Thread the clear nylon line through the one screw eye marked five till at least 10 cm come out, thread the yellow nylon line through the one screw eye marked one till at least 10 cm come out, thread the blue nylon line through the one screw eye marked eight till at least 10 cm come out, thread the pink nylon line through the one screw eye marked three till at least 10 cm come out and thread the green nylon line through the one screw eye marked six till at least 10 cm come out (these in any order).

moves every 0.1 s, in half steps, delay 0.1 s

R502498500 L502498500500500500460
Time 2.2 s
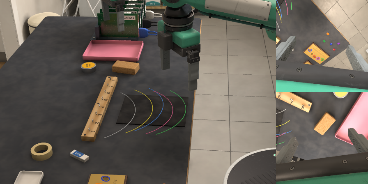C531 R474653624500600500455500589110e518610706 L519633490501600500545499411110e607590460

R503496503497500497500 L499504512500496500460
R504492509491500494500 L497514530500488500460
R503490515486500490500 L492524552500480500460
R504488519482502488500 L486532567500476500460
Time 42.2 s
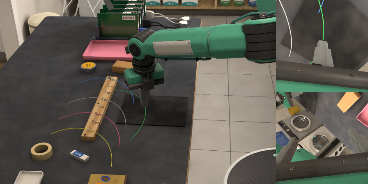C531 R475639645541569440475572565110e533617725 L497692556497599511595499531000e570612494

L496498499498496501500
hold
hold
L493498504
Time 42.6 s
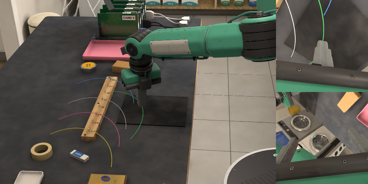C531 R475639645541569440475572565110e533617725 L496692556497599510594500534000e569612496

L486500507
L486500507
L489498502
L490496500
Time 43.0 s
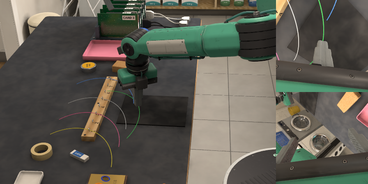C531 R475639645541568440475572565110e533617725 L492693558497599510594500534000e568613499

L489498502500498500500
L489502514500490500500
L488504524501482502500
L485504529501478504500
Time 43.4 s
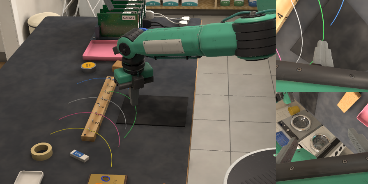C531 R475639645541569440475572565110e533617725 L490693560496599510592500538000e566614502

L478504532501476504500
L471504536501474504500
L466504539501472504500
L464502539502472507500
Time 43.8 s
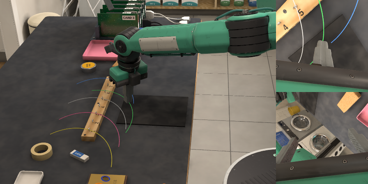C531 R475639645541569440475572565110e533617725 L484694567492599509584502555000e564616510

L465500537502472507500
L463498536502472507500
L463496534504472509500
L469494528504478509500
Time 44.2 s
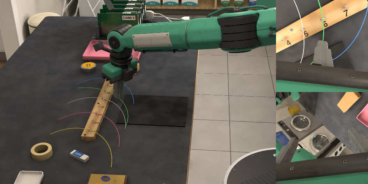C531 R475639645541569440475572565110e533617725 L475695576486599509570504571000e561618521

L479494518502484507500
L489496510
hold
hold
